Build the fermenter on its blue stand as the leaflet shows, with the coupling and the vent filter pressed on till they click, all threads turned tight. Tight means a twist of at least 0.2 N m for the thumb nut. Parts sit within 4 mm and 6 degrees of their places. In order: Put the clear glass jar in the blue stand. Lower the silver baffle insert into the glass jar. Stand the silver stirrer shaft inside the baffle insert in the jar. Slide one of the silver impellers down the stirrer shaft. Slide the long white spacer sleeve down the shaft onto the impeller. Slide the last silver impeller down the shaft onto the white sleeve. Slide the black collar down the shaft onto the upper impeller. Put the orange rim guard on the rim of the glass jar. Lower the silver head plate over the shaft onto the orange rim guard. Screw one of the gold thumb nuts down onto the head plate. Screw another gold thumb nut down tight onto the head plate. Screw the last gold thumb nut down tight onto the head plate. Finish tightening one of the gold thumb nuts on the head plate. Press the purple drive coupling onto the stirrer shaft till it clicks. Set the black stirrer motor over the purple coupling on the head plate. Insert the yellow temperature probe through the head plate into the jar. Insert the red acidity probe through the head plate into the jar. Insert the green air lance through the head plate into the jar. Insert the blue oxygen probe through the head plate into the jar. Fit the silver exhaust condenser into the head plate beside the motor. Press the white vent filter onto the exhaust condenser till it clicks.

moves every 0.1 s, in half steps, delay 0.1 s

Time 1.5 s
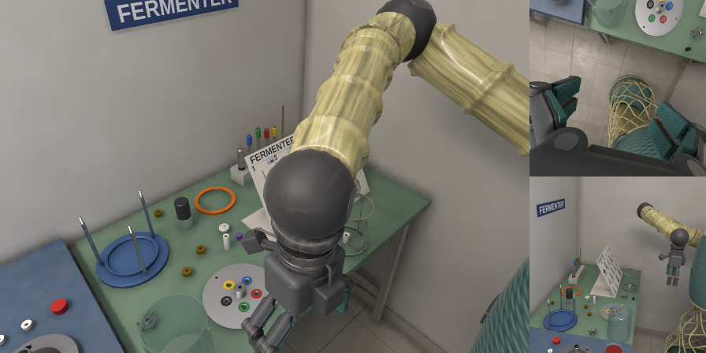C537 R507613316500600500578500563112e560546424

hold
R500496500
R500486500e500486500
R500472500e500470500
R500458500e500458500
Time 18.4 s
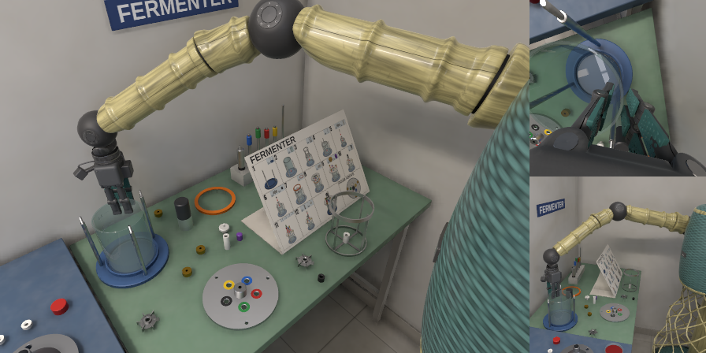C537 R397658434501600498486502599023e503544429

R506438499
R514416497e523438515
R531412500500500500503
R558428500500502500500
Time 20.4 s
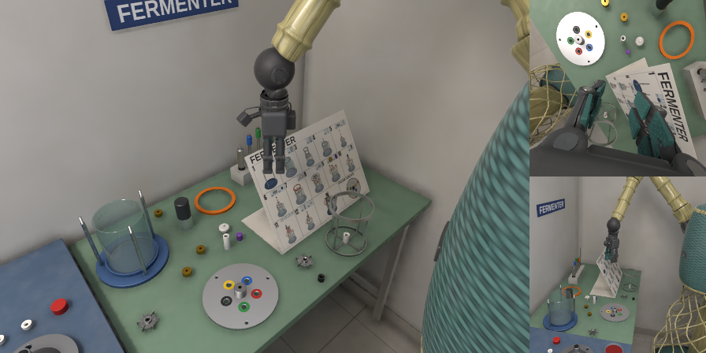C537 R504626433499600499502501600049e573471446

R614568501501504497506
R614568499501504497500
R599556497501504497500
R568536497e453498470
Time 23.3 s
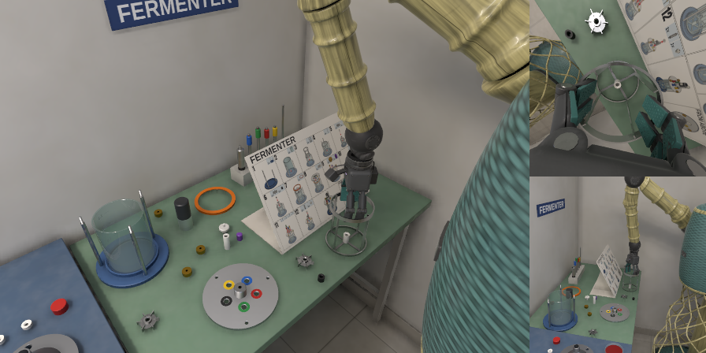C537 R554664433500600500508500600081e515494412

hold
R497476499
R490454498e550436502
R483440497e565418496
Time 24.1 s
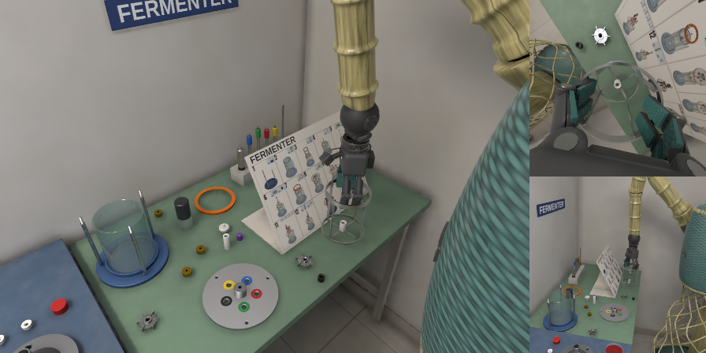C537 R549650432501600501508499600081e535473415

R477460498498502501500e642466586
R475462499e615478563
R477464494
R478464496e568484520
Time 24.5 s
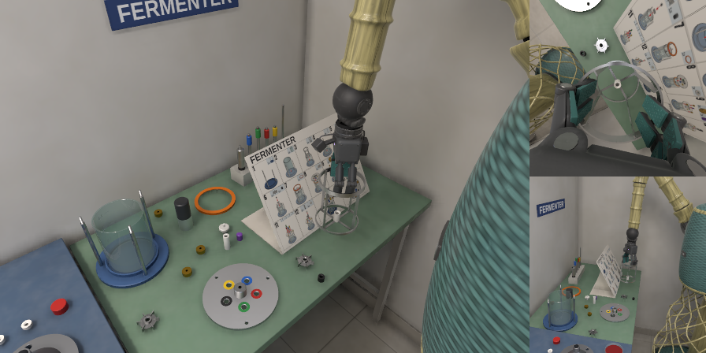C537 R544641432501600500508500600081e564464432

R469454496e570482514
R441430494e589482522
R419410491e600490530
R411404491e583498528
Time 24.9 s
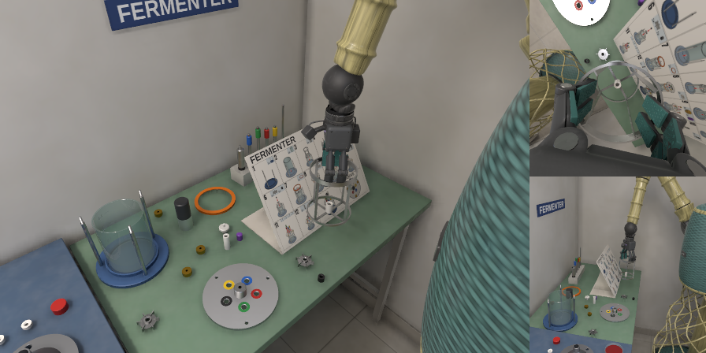C537 R536630431501600500508500600081e580461436

R408404490e555498515
R406404491e530494501
R405408489e511494495
R403410490e496496491
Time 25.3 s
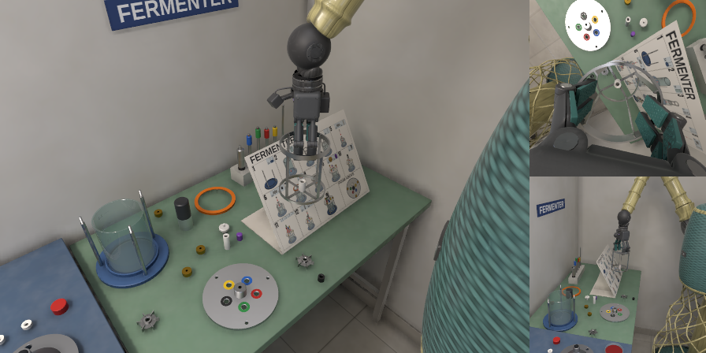C537 R516609429501600500508500600081e592460439

R399422490e475498490
R390444490
R381468490e418504474
R373494488e397514473
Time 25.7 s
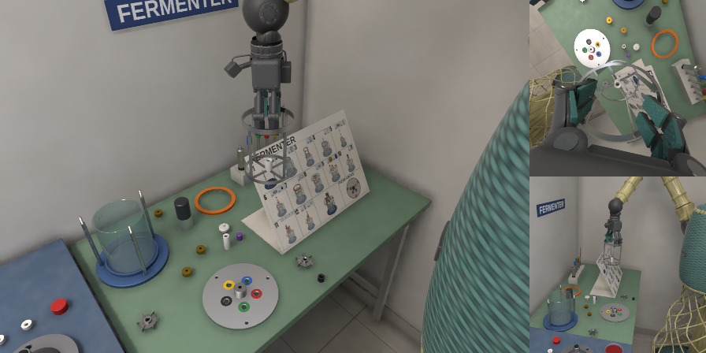C537 R494593427501600500508500600081e586459437

R370514487e388530482
R373526488e389542489
R374528490e391548488
R372528490e394552484
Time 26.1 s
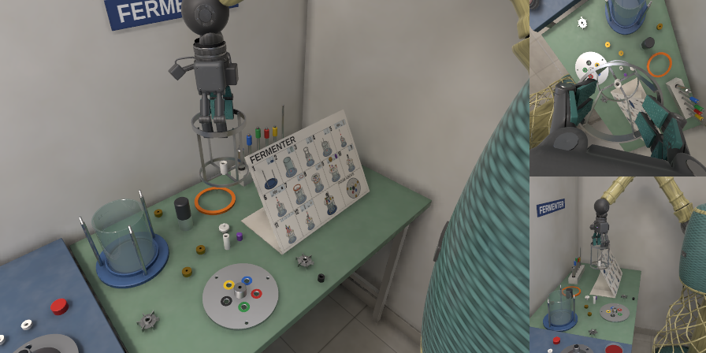C537 R467594424502600499508500600081e563465432

R371528489501498502500e397558482
R370528487e398564480
R374528490e403568477
R372528490e404574474
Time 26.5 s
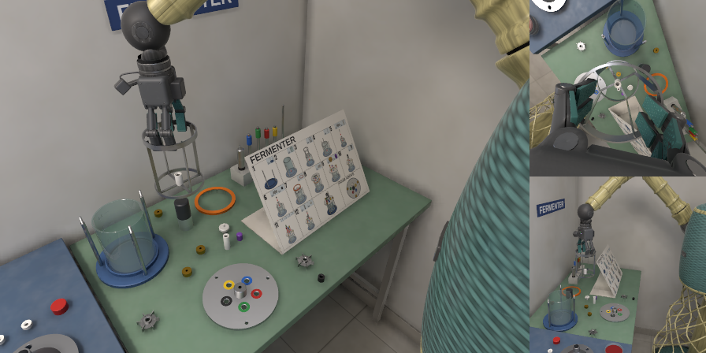C537 R439600422502600499507501600081e540478429

R375530491e407580471
R378534490e410584469
R394542490e420586471
R421552495e439576477
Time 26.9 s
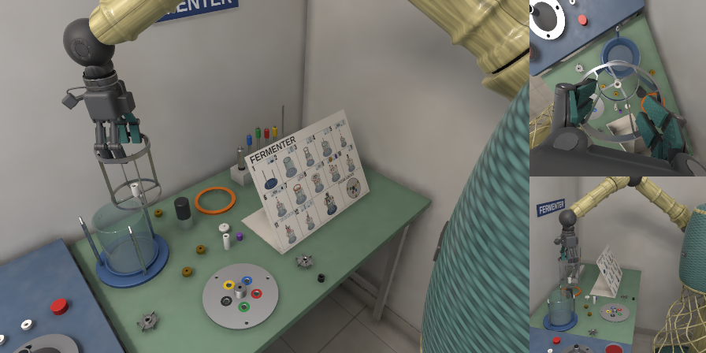C537 R412607419502600499507501600081e519496423

R450554498e456560484
R474540502e476536492
R489522501e489518496
Re497504499
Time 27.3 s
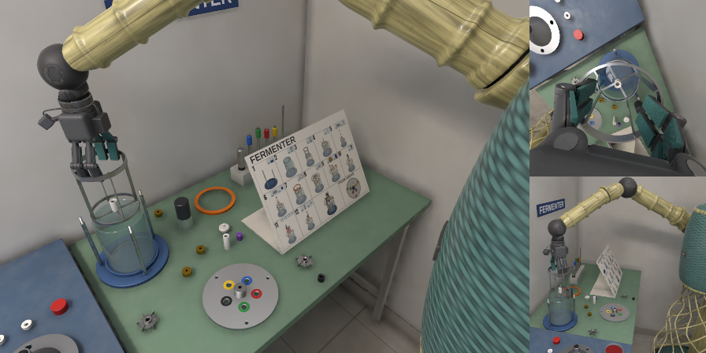C537 R399617418502600499507501600081e508510419

hold
hold
hold
hold
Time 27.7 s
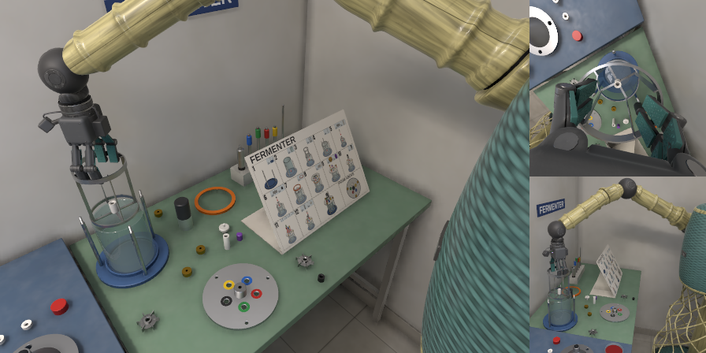C537 R399618418501600499507500600081e508510419

R503512501
R503524501501500497500
R503526501
R500520500
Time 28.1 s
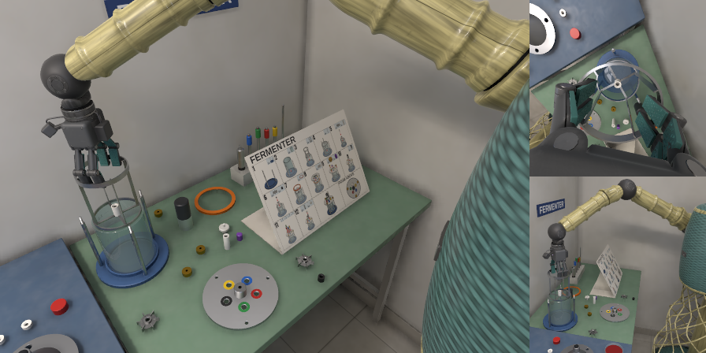C537 R399622419502600500507500600081e507512419

hold
hold
hold
hold
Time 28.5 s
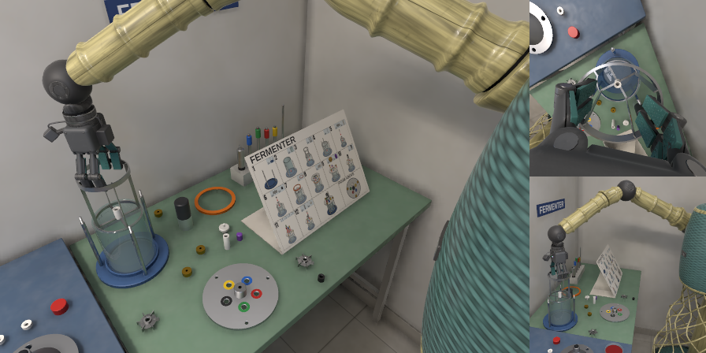C537 R399624419502600500507500600081e506513419

R500524500
R500550500
R499574498
R500582500e486550507
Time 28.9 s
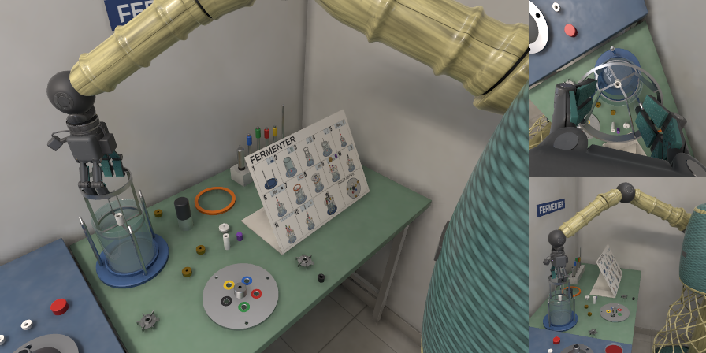C537 R400629419502600500507500600081e505516419

R502588499
R501586502
R500580500
R501572497
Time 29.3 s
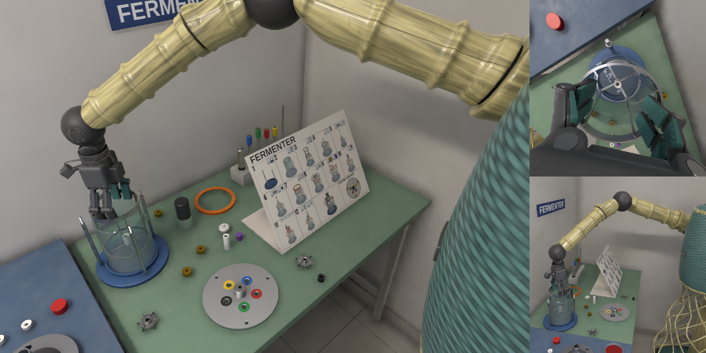C537 R399650419502600500507500600081e501528419

R502552499
R502528499
R502510499
hold
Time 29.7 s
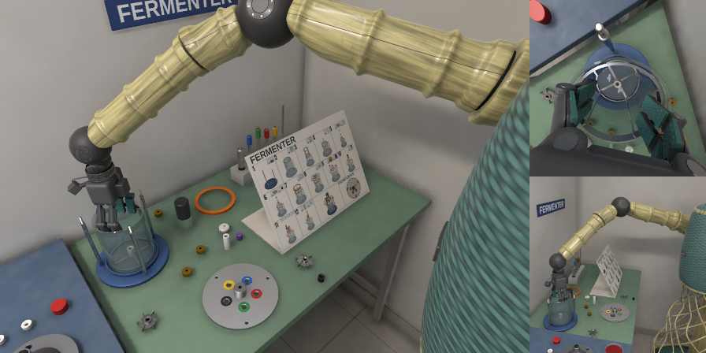C537 R399660419502600500507500600081e499536419

hold
R499502498500500500490
R499502498500500500490
R500502500500500500490
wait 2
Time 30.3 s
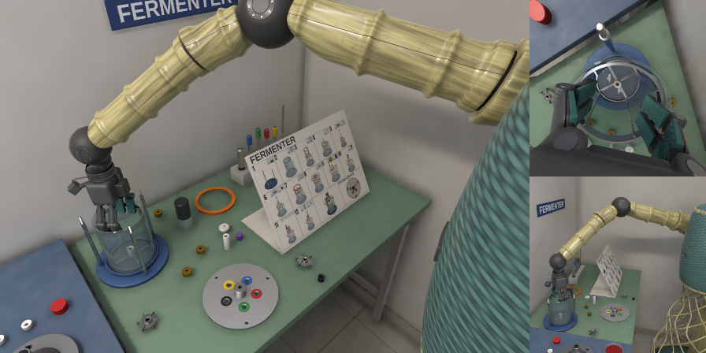C537 R399660419502600500507500600082e499536419

R500502500500500500485
R499498498
R501498497
R502494499
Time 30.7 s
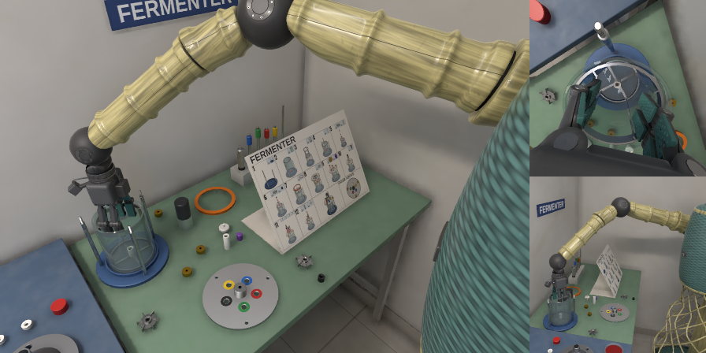C537 R399660419502600500507500600063e499536419

R500476500
R501452502
R504426504500502500500e520448508
R513412512500508500500e530436516
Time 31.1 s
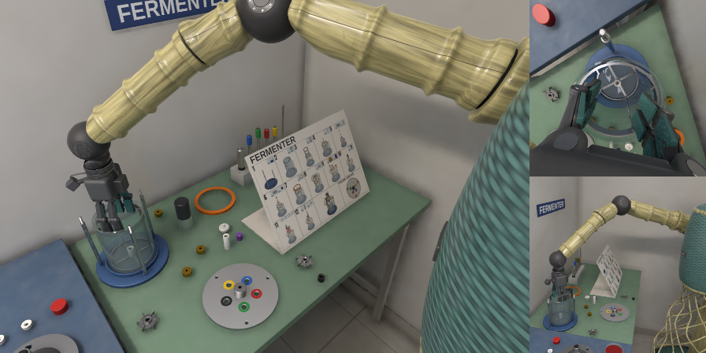C537 R399657419502600500507500600063e500532419

R527420531500518500500
R543442550500526500496
R560466571500538500500
R576482589500548500493
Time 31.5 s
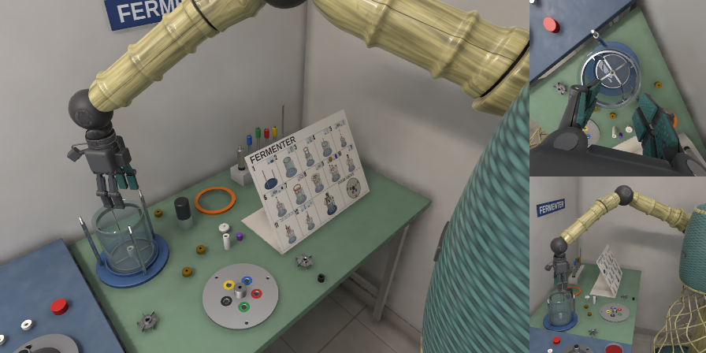C537 R405639425501600500519500598063e507519423

R585490598498554501500
R587492602500554500500e556460548
R586492600499554498500
R586492600499556498495
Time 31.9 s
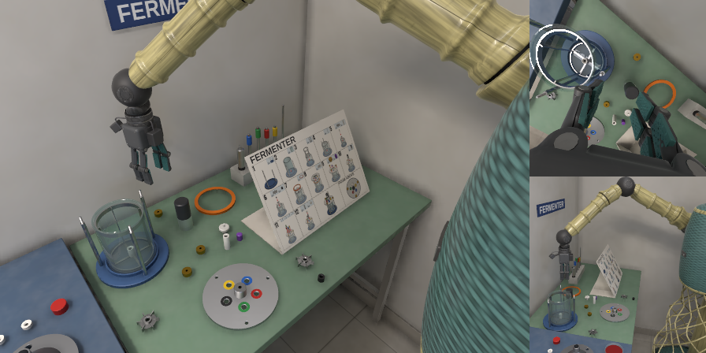C537 R422637445500600500554500584056e518508432

R586492600500556500500
R586492600502554499497
R586492600502554499500e547476532
R584494601502554499500e549482536
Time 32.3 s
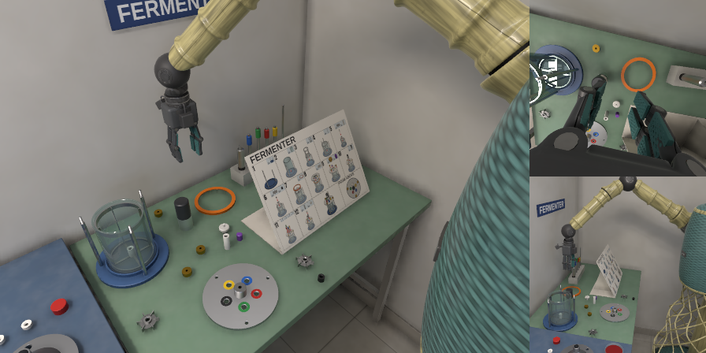C537 R441635467500600499584500555048e529501440

R586494600500554500500
R586492600500556500495
R586492600502556499500
R586490600502554499497
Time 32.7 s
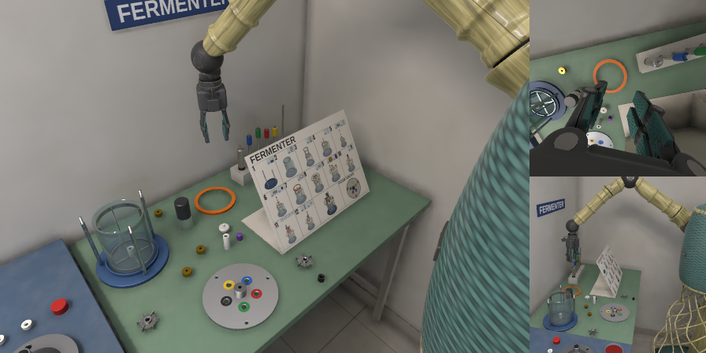C537 R459634489500600499599501516043e540497447

R585492598502554499500e539496529
R586492600502554499500
R585494598500554500500
R586492600499556498495
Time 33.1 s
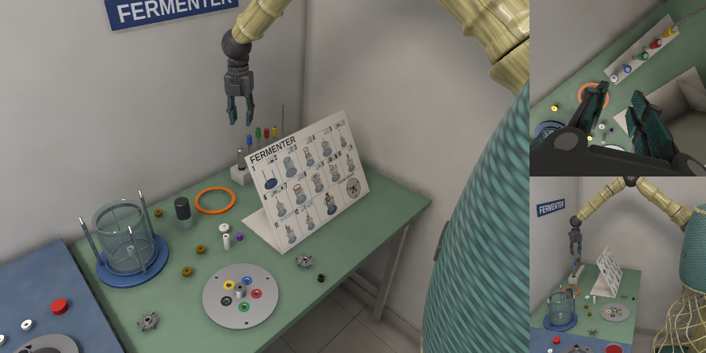C537 R478632511500600500597500475040e549496454

R585492598501554497500
R585492598502554499497e532514529
R582494596502554499500e533518530
R582496593502552499500e529524530
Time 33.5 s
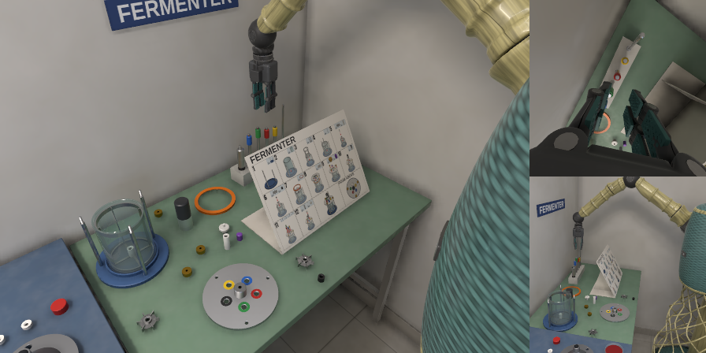C537 R496631532500600499579499438031e556498460

R568504578502542499500
R552510559502534499500
R532508538502522499500
R517504521502512499500
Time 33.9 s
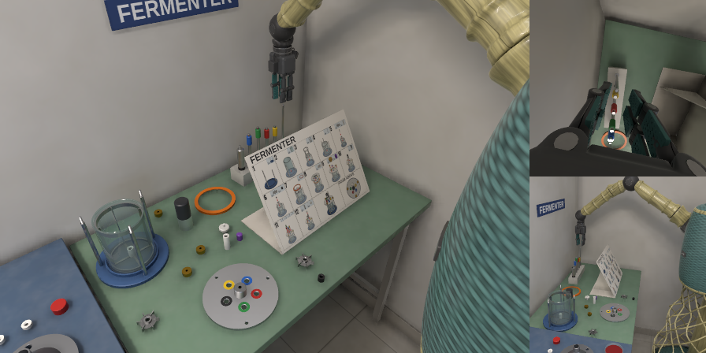C537 R511632550500600499554499416031e561504466

R507502505
hold
R499498498
hold
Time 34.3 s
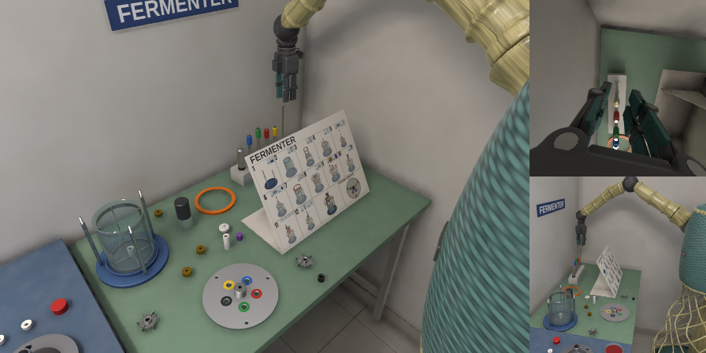C537 R514633553501600500549499413031e561505467

hold
hold
hold
R498496496
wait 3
R497518495500500500497
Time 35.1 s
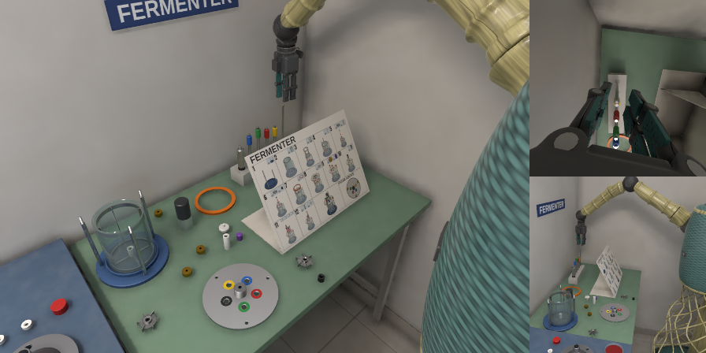C537 R513632553501600500550500413031e561505467

R496536491
R496550493500500500492
R496552497500500500491
R500544500
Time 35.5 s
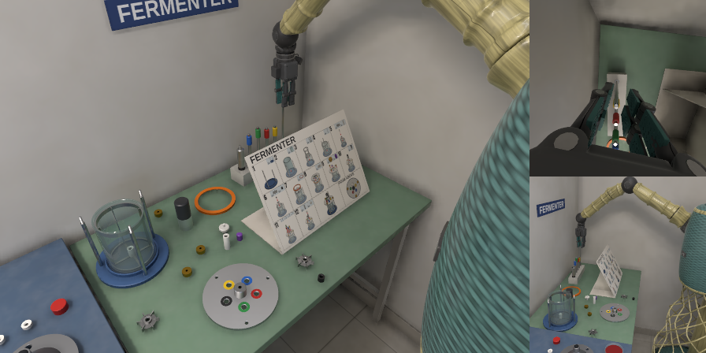C537 R513639552501600500550499413022e559509468

R500528500
R501512497
hold
hold
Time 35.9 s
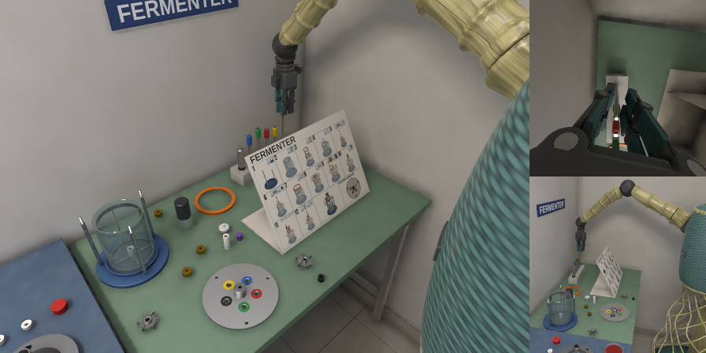C537 R513646552501600499550499413019e558513469

R499498498500500500480
hold
hold
hold
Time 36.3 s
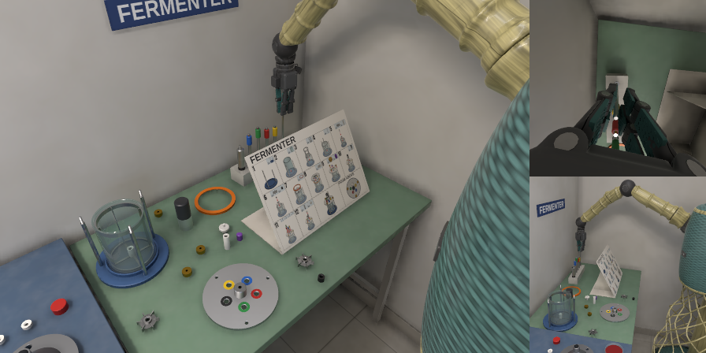C537 R513646552501600499550499413007e558513469

hold
hold
R502476499
R500448500
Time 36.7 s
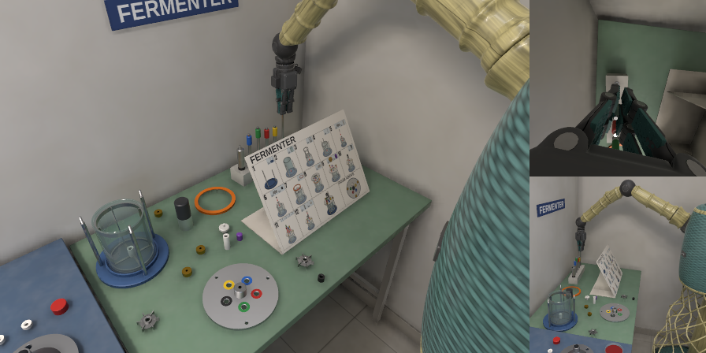C537 R513646551501600499550499413006e558513469

R498418496e517450485
R496398493e521440478
R495380489500498500500
R491374487500494500500
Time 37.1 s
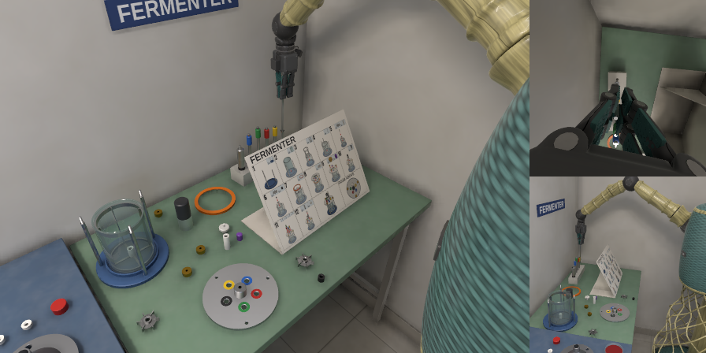C537 R512628551500600500550500413006e561503466

R483384479500490500500
R473400469499488498500
R453422447499478498500
R436444427500468500500e494456461
